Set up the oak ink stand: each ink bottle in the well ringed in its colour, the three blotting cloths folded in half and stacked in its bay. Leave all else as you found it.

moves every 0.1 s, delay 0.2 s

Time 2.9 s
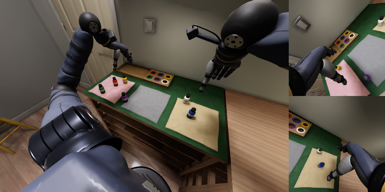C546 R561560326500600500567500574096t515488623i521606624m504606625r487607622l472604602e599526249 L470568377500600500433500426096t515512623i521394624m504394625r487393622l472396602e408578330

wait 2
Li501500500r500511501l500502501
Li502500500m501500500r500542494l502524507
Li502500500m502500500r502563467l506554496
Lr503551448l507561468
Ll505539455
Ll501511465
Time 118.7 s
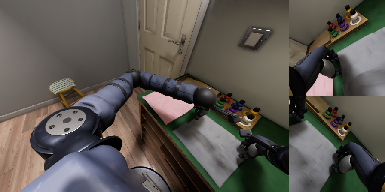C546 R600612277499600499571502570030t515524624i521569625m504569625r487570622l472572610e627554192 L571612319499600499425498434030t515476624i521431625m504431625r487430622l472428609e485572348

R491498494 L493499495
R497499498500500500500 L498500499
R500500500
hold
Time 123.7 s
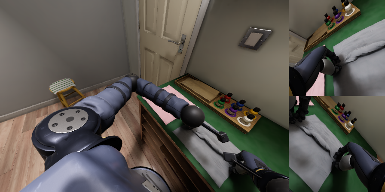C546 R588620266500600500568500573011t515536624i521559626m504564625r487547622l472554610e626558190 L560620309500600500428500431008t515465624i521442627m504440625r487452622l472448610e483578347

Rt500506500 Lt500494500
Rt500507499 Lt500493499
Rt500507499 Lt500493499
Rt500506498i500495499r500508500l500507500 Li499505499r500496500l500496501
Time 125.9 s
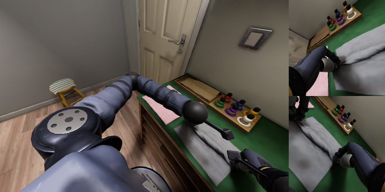C546 R588616267500600499568501574000t514551621i521556626m505560624r487554622l472556610e626556190 L560614308500600500429500430000t515455624i521443627m505443624r487449622l473447609e484576348

hold
hold
Ri499490496 L500500500
hold
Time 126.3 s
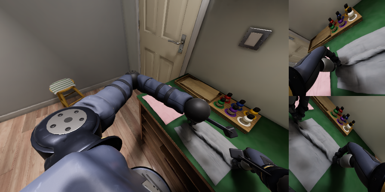C546 R588614267499600499568501574000t513551622i521556626m505560624r487554622l472556610e626555190 L560611309500600500429500430000t514452623i521445626m505443624r487449622l473447609e485574348

hold
Rt502499500i500495498m500501500 L499500500500499500500
R499500502500499500500t502496501i500497499m500502500 L498500501t502497499i500506498m500500501 B500500497
R498500503 L497500502500499500500t501501500i500504499m500499501 B500500493
R498500504500499500500 L497500502t501501500e497496502 B500500487
R498500504500498500500t501499500 L496500503500499500500 B500500483
R497500506t501495501i500496500m500497501r500497500l500497500 L495499504500498500500i500503499 B500500481
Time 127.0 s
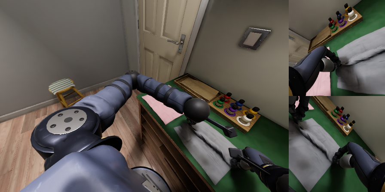C546 R588614268499600499567501574000t513547622i521556626m504562624r487554622l472556610e627555191 L560611309500600500429500429000t514453623i521445626m505443625r487449622l473447609e484574348

R496500508500498500500 L493500505500497500500 B500500482
R495500509500497500500m500496500 L491500506500497500500 B500500483
R494500510500497500500m499495500 L490500507500497500500 B500500486
R495500509500497500500i500498500m499495500 L491500506500498500500 B500500490
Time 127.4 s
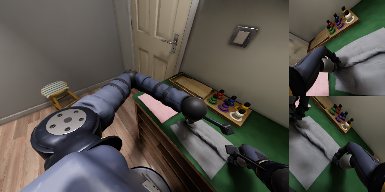C546 R586614270500600499565501576000t513544623i521554626m504560625r487552622l472554610e626555194 L557611311500600500431500427000t514455623i521446626m505442625r487449622l473447609e482573349

R496500508t501499501m500495500 L492500505500498500500 B500500495
R496499506500498500500t501497501m500495500 L493500505500498500500
R496499505t502502500i499496499m500499500 L494500504500498500500
R500500499500500500500t502509497i499493497m500498499 L501500499500500500500
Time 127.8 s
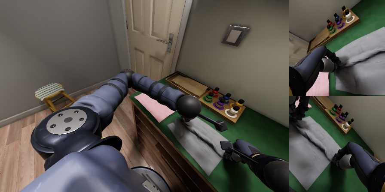C546 R584614274500600499562501579000t514542624i522552626m504555625r487551621l472553610e626555198 L553611313500600500434500425000t514455623i521446626m505442625r487449622l473447609e478573350

R502501497500501500500t502516494i499491496m500497498
Ri499491496
Rt503514495
hold
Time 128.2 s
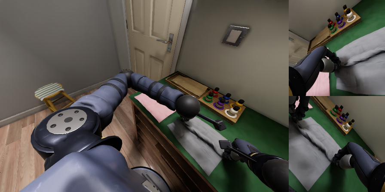C546 R584614275500600499561501579000t514543623i521551626m504552625r487551621l472553610e627555199 L553611314500600500435500424000t514455623i521446626m505442625r487449622l473447609e478573350

Rt503512495i499492497m501498499
Rt503511495 Lt502497500i499503499
hold
Rt502510495i499492497
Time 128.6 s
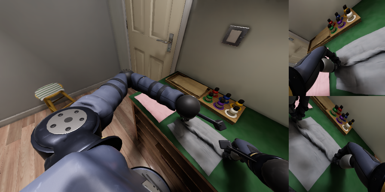C546 R584614275500600499561501579000t513545623i521551626m504552625r487551621l472553610e627555199 L553611314500600500435500424000t514455623i521446626m505442625r487449622l473447609e478573350

Li500504498
Rt502510495i500492497 Lt501498499i500504499
hold
Rt501509495i499493497
hold
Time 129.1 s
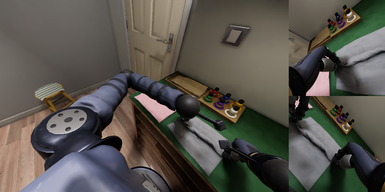C546 R584614275500600499561501579000t514545622i522551626m504552625r487551621l472553610e627555199 L553611314500600500435500424000t514454624i521446626m505442625r487449622l473447609e478573350

hold
R506500504500501500500i499495498 L505501505500501500500i500503499
R511499509499501501500t501502498i500499500m500502500r500504501l500504500 L510503509499501501500t501503499i500499499m499497500r500496500l499496501
R514499512499502501500t500489501i501511502m500510501r500509500l499511500 L513504512498502501500t501513501i500488501m499493501r500488500l498489501
R515499512499502501500t500478502i500519501m500516501r500514500l500514500 L514504512499502501500t501520501i501484501m500490501r500484500l499485500
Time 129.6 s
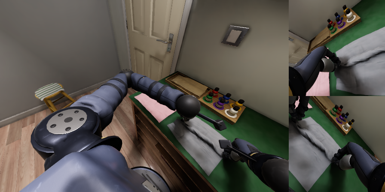C546 R585614275500600499562501579000t514545621i523550625m504552624r487551621l472553610e627555199 L554611315500600500434500425000t514455624i521446626m505442625r487449622l473447609e478573350

R514500512i501519502m500514501r501510499l500514500 L513504512499502501500t501518501i500487500m500491501r500490499l501487500
R513501511500502501500i499512499r500510500 L512505511499502501500t500510500m500495500r500492500l501492499
R509504507m500503500r500506500l501505500 L509508508l501495500
R505507504t501499501i498501499 L505510504t500501500
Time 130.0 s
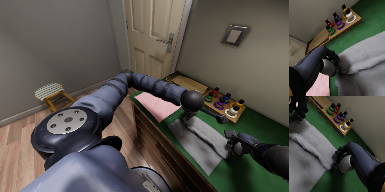C546 R591614280498600497563504577024t514527623i523567627m504566625r487564621l472567610e626554199 L560613320498600498432497426025t515472625i522432627m504433626r487435622l472433610e478574350

R502509501i499500500 L502510501500500500500
R500510500500500500500i499499500 L500509500
R500510500 L500509500
R500508500t501501500i499499499 L500508500
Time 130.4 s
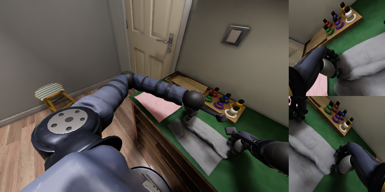C546 R594617283497600497565504576032t514523624i522571626m504569625r487570622l473572610e626556200 L562617322497600497432496427030t515476625i521431626m504431626r487431622l473428609e478575349

R500505500 L499505500
hold
Rt500501500
hold
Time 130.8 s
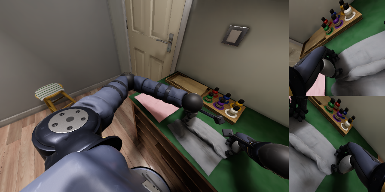C546 R594620283497600497565504576031t515523624i521570625m504569625r487570622l473572610e626558200 L563620322497600497432496427030t515476625i521431626m504431626r487431622l473428609e478577349

R500501500m500501500 L500501501i500501499
R502501502i501499500 L503501504
R503501505 L505501507
R504501507 L507501509e501496501
R504500507i500502501 L507501510i499498500m500498500e502495501
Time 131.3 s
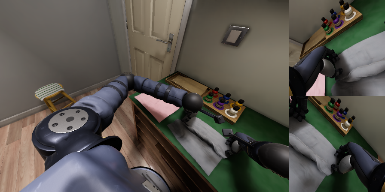C546 R595620284497600497565504576029t515524624i521568625m504569625r487570622l473572610e627558200 L563620323497600497432496427029t515476625i521432625m504432625r487431622l473428609e478577349

R505500507m499502501 L507500509
R505501507i500503501 L507500509i500497501
R504501507 L508500510i500497501m500497501
R504501507i500504501m500502501 L507500510
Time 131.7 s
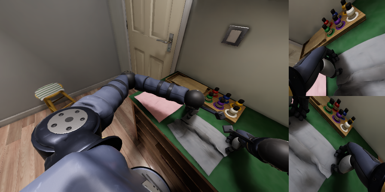C546 R596620286497600497565504576029t515524624i521567625m504569625r487570622l473572610e626558202 L566620327497600497432496427030t515476625i520432624m504431625r487431622l473428609e479575349

R505501507i500505501 L507501509i500498501
R505501507 L507501509
R505501507i500505501 L507501509
R505501507i500505501 L508501509
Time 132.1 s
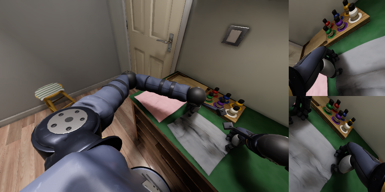C546 R598620289497600497565504576029t515524624i521568625m504569625r487570622l473572610e626558203 L569620331497600497432496427030t515476625i521431625m504430625r487431622l473428609e480575349

R505501507 L508501509
R504501507m501502501 L507501509
R504501507i500505500 L507501510i501497501
R505500507 L507500510m500500501
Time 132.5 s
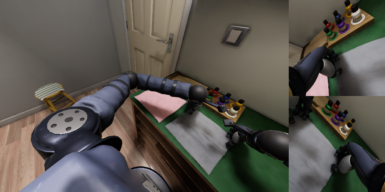C546 R600620292497600497565504576030t515524624i521568626m504569625r487570622l473572610e626557205 L573620334497600497432496427030t515476625i521432625m504430625r487431622l473428609e481575349

R505497507 L507496509i501496500
R503491505 L505492507m500501500
R496486499i500498500m499500500 L497486499500501500500i500500499
R487483492501501499500i500497500m499499499e500489500 L486483491501502499500i499502500e489490505
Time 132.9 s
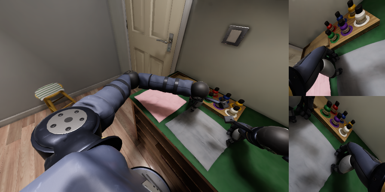C546 R602619294497600497565504576033t515524624i521573626m505571626r487570622l473572610e626557206 L575618338497600497432496427032t515476625i522429626m504430626r487431622l473428609e482574348

R480486486501503499500i500497500 L478486484501502499500
R476491483501503499500i500498500m500499499 L473492481501502499500
R475494482501502499500 L472494480501503499500
R476494482501502499500 L472495480501503499500
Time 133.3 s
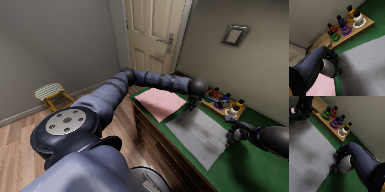C546 R596613291498600498567503574031t515524624i521570626m504570625r487570622l473572610e626554206 L569613334498600498430497429031t515476625i521430626m504431626r487431622l473428609e479571350

R480495485500502499500 L476495483
R485496489500502499500 L483496487500501500500
R492498494 L491498493
L498500498500501500500
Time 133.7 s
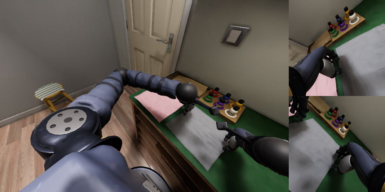C546 R586610284500600500569500572030t515524624i521569626m504569625r487570622l473572610e626553208 L558610326500600500428500431031t515476625i521430626m504431626r487431622l473428609e471572351

R500500500 L500500500
hold
hold
hold
Rt500491500i500509500m500509500r500509500l500509500 Lt500508500i500492500m500492500r500492500l500492500
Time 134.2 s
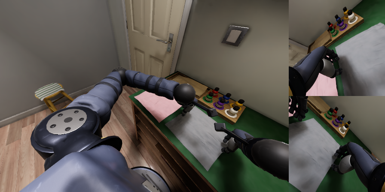C546 R585610283500600500570500572030t515524624i521569626m504569625r487570622l473572610e626553209 L556610325500600500427500432031t515476625i521430626m504431626r487431622l473428609e469572351

Rt500484500i500516500m500516500r500514500l500514500 Lt500516500i500484500m500484500r500487500l500484500
Rr500514500 Lr500487500
Lr500490500
Rl500504499
hold
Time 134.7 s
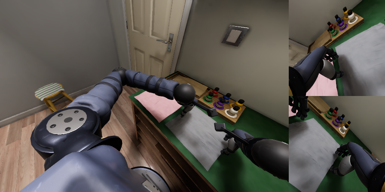C546 R585610283500600500569500572057t515511624i521583626m504583625r487582622l473584610e625553209 L556610325500600500427500432057t515489625i521417626m504417626r487419622l472413610e469572351

Rl500502500
hold
R500504501 L501504501
R500511503 L502512503e498502500
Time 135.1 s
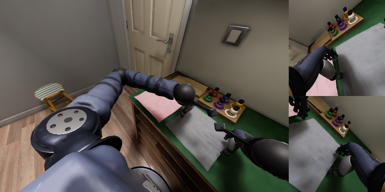C546 R585610283500600500569500572062t515508624i521585626m504585625r487585622l473588609e625553209 L556610325500600500427500432062t515492625i521415626m504415626r487414622l472412609e469572352

R500517505500501500500 L502517504
R500519504 L501518504500501500500
R500517502 L501516502
R500513500 L500513501
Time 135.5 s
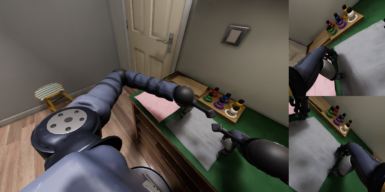C546 R585614284500600499570500571062t515508624i521585626m504585625r487585622l473588609e625555210 L557614326500600500427500432062t515492625i521415626m504415626r487414622l472412609e469573351

R500508500 L500508500
R500503500 L500503500
R500501500
hold
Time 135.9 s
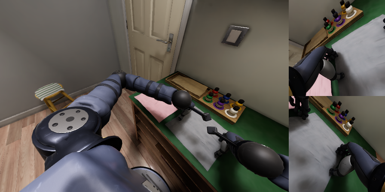C546 R585620284500600500570500571062t515508624i521585626m504585625r487585622l473588609e625559211 L557620327500600500426500433062t515492625i521415626m504415625r487414622l472412609e468576351

hold
Rm501500501
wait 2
R499501499t500506500i500496500m500495500r500495500l500496500 L499501499t500495500i500504500m500505500r500505500l500504500
R498501498 L498501498500499501500
R497501497500499501500i500496500r500495500 L497501498i500504500
R497501497t500505500i500495500m500495500r500495500l500497500 L497501497t500496500i500504500m500505500r500505500l500503499
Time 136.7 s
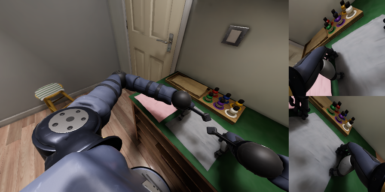C546 R585620284500600500570500571059t515510624i521583626m504584625r487583622l473585610e625559211 L557620326500600500426500432059t515490625i521416626m504415626r487416622l473415610e468576351

R497501497t500504500i500495500m500495500r500495500l500496500 L497501497499499500500t500496500i500504500m500505500r500505500l500504500
R497501497t500504500i500495500m500495500r500495500 L497501497t500496500i500505500m500505500r500505500l500504500
R497501497499499500500t500504500i500494500m500495500r500495500l500497500 L497501497t500496500i500505500m500505500r500506500l500505500
R497501497t500504500i500494500m500495500r500495500l500497500 L497501497t500496500i500505500m500506500r500506500
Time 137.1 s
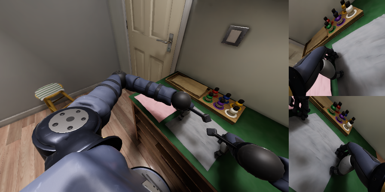C546 R584620283500600500570500572049t515516624i521578626m504582625r487577622l473581610e625559210 L556620326500600500427500431051t515485625i521420626m504418626r487422622l472419609e468576351

R497501497i500494500m500495500r500495500l500497500 L497501497t500496500i500506500m500506500r500506499l500504500
R497501497500499501500t500503500i500494500m500495500r500495500l500497500 L497501497500499501500t500496500i500506500m500506500r500506499l500505500
R497501497t500503500i500494500m500495500r500495500l500497500 L496501497t500496500i500507500m500506500r500506500l500505500
R498501497t500503501i500494500m500494500r500495500l500496500 L496501497t500495500i500507500m500506500l500505500
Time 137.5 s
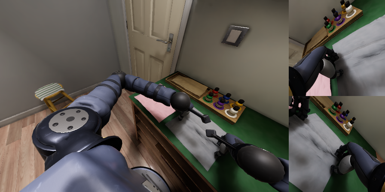C546 R583620282500600500569500573040t515520624i521571626m504578626r487571622l473577610e625559211 L555620325500600500427500431041t515480625i521426626m504423626r487429622l472424609e467576351

R497501497t500503500i500493499r500495500 L497501497499499500500t500495500i500508500m500506500r500505500l500505500
R497501496500499500500t500504500i500493500m500494500r500495500l500496500 L497501497t500495500i500509499m500506499r500505500l500505500
R497502496t500505500i500494500m500494500r500495500l500496500 L497502497t500495500i500509499m500506499r500505500l500505500
R497502497i500495500m500494499r500495500l500496500 L497502497t500495500i500509499m500506500r500505500l500505500
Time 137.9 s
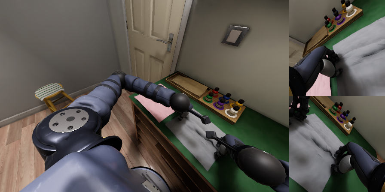C546 R582620281500600500568500573029t515525624i521564625m504574626r487564622l472573610e625559210 L554620324500600500428500430030t515475625i521431626m504429626r487436622l472431609e467576351

R497502497t499504500i500493499m500493499r500495500l500495500 L497501497500499501500t500495500i500506499m500505500r500505500l500505500
R497502496t499505500i500492499m500494499r500495500l500495500 L497501497t500495500i500502499m500505500r500505500l500505500
R497502496499499500500t500505500i500497499m500495500r500495500l500494500 L497501497t500495500m500506500r500505500l500505500
R497502496t500505500m500495500r500494500l500494500 L497501497t500494500r500506500l500505500
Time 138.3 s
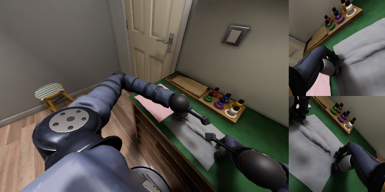C546 R581620280500600501568499574019t515529625i521560626m504567625r487558622l472568610e625559210 L553620323500600500429500430018t515470625i521437626m504436625r487442622l472437609e467577351

R497502497t500505500m500495500r500494500l500494500 L498501498500499500500t500494500m500506500r500506500l500505500
R498502497499499501500t500505500m500495500r500494500l500494500 L498501498t500494499m500501499r500506500l500506500
R498502498t500505500m500494500r500495500l500494500 Lt500493499r500505500l501506500
Rt500506500m500499500l500494500 L499502499l501506500
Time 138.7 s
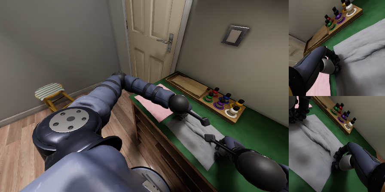C546 R580620280500600500567499574012t515535625i521560626m504563626r487551622l472560610e625559210 L552620322500600500430500429011t515464625i521437625m504439627r487449622l472443609e467577350

Rt500506500l501494500 Lt500495500l501505500
Rt500506500l501494499 L500501500500499500500t500495500
R499502498500499500500t500506499 Lt500495500
Rr500502500l500498500 Lt500495500
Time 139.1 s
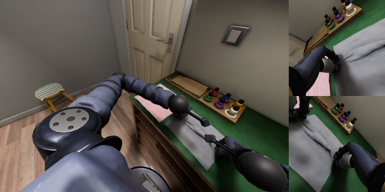C546 R580620280500600500567500575005t515541625i521558625m504563626r487547622l472553610e625559210 L552620322500600500430500429006t515458625i521437625m504438626r487453622l473450610e467577350

R499502499t500506497i500496499m501496499r500507500l500506500 Lt501495497i500503499m500503499r500490500l500490500
R499502499499500501500t501510496i500493498m501494498 Lt501488495i500508498m500506498r500492500l500492500
Rt501513494i500491497 Lt502483493i500511497m501508498
R499502499m500495498
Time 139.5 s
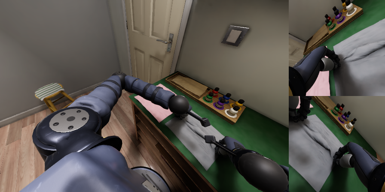C546 R580620279501600500566499575000t516547623i521558625m504563626r487551622l473553609e625559209 L552620322500600500430500428003t515455625i521437625m504438626r487449622l473447610e468577350

hold
Rt502509496
hold
Ri499492497
R499500499t502503498i499496498m500500499r500503500l499503501
R499497500t501487502i499506500m500506501r500509500l499509501
R500495500t500474503i500514501m500512501r500513500l499512501
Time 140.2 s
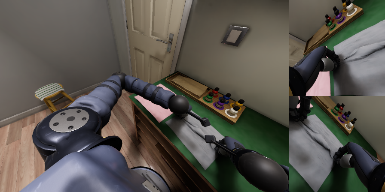C546 R580620279500600500566500575000t515550622i521557625m504560625r487554622l473556609e625559209 L552620322500600500430500428000t515453624i522437625m504440626r487445622l473444609e468577350

R500494501t500474502i500514500m500512501r501510499l501514500
R499494503500501500500m500507500r500510500l500511499
R498495505500502500500i500504500r500507500l501507499
R498496506500503500500
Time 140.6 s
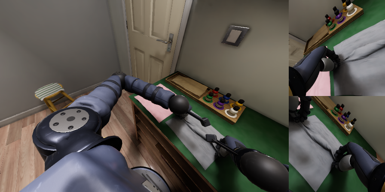C546 R580618279500600500566500575025t515529625i521569626m504570625r488566622l472568610e625558209 L552620322500600500430500428000t515453624i522437625m504440626r487445622l473444609e468577350

R498497506
R498498507500501500500r500501500
R499499507
R498499508
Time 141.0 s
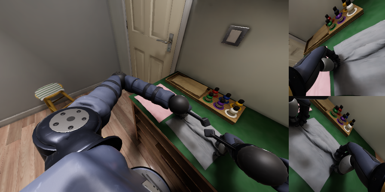C546 R579616282500600500568500573036t515522624i521573626m504572625r487572622l473575609e625557213 L552620322500600500430500428000t515453624i522437625m504440626r487445622l473444609e468577350

R498500508
R498500507
R498500506
R498500504
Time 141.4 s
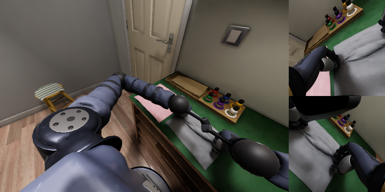C546 R578616285500600500569500573036t515522624i521573626m504572625r487573622l473575609e624557216 L552620322500600500430500428000t515453624i522437625m504440626r487445622l473444609e468577350

hold
hold
R501505500
R500510500
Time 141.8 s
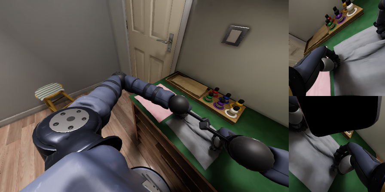C546 R577616287500600500569500573036t515522624i521573626m504572625r487573622l473575609e623557218 L552620322500600500430500428000t515453624i522437625m504440626r487445622l473444609e468577350

R500510500
R500508500
R500505500
hold
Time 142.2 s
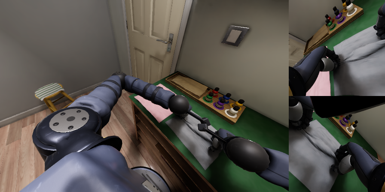C546 R577619287500600500569500573036t515522624i521573626m504572625r487573622l473575609e623559219 L552620322500600500430500428000t515453624i522437625m504440626r487445622l473444609e468577350

hold
Rt500504500i500494500m500495500r500495500l500495500
hold
Rt500504500i500494500m500495500r500495500l500495500
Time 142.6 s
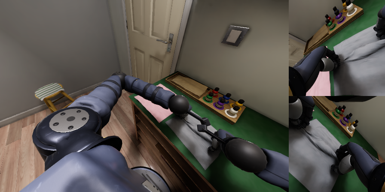C546 R578620287500600500569500573036t515522624i521572626m504572625r487573622l473575609e623560219 L552620322500600500430501428000t515453624i522437625m504440626r487445622l473444609e468577350

R499501499500499500500t500504500i500492499m500495500r500495500l500495500
Ri500492499m500495500r500495500l500495500
R500501499499499501500t500503500i500492499m500495500r500495500l500495500
R500501500t500503500i500494500m500495500r500495500l500495500
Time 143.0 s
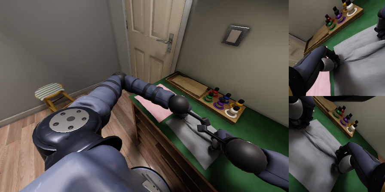C546 R577620287500600500568499573025t515527624i521567626m504565625r487566622l472568609e623560219 L552620322500600500430500428000t515453624i522438625m504440626r487445622l473444609e468577350

R500501500500499500500t500504500i500494500m500495500r500495500l500495500
Rt500504500i500493499m500495500r500495500l500495500
Rt500504500i500492499m500495500r500495500l500495500
Rt500504500i500497499m500495500r500494500l500495500
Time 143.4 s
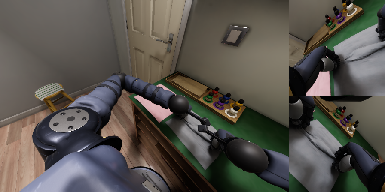C546 R578620287500600500567500574016t515530624i521563626m504559625r487560622l472562609e623560218 L552620322500600500430500428000t515453624i522438625m504440626r487445622l473444609e468577350

R499501499499499500500t500504500m500495500r500494500l500495500
Rt500504500m500495500r500494500l500495500
Rt500504500m500494499r500494500l500495500
Rt500504500m500499499r500494499l501494500
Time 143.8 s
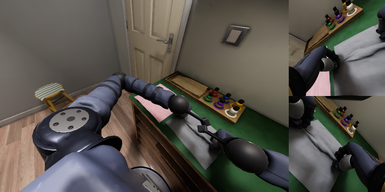C546 R577620287500600500567500575007t515535624i521559626m504554626r487554622l472555609e623560218 L552620322500600500430500428000t515453624i522438625m504440626r487445622l473444609e468577350

R500502499500499501500t500505500
Rt500506500
Rt500506500
Rr500503500l500502500
